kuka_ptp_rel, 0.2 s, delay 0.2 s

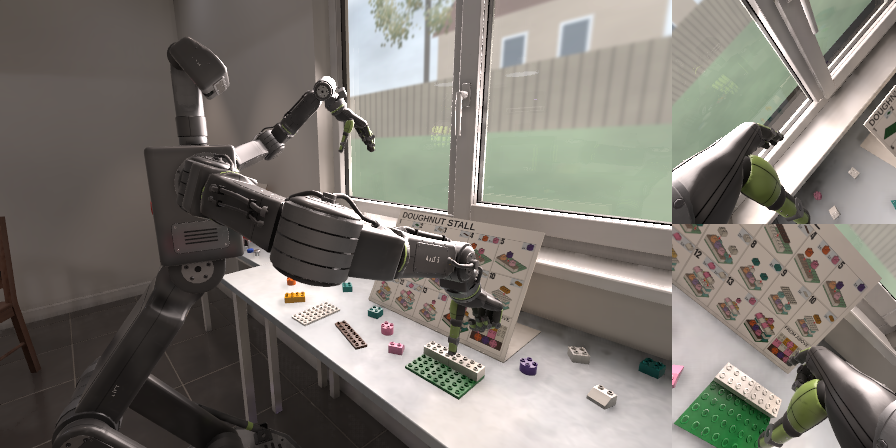R joints 71 74 -90 95 80 -35 4, 501 -381 841, 0 -1 -100, 94 35 0, 71, tips 15 -12 123, 16 105 124, 6 43 78, -10 41 66, -21 40 59. L joints 106 43 -65 88 74 -99 40, 541 234 1217, 0 0 -100, -100 0 0, 96, tips 15 12 123, 21 -106 124, 4 -106 125, -13 -107 122, -28 -104 102. Torso joints 407. Base. Camera 31 -883 1234, 35 91 -22, 93 -36 -3

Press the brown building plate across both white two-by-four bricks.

R: PTP_REL {A1 0.20, A2 0.16, A3 0.13, A4 0.38, A5 -0.14, A6 -0.35, A7 0.28}
R: GRIP(68.4)
R: SET_thumb({thumb_x 0.0, thumb_y 7.3, thumb_z 0.3})
R: SET_index({index_x -0.5, index_y -8.6, index_z 0.0})
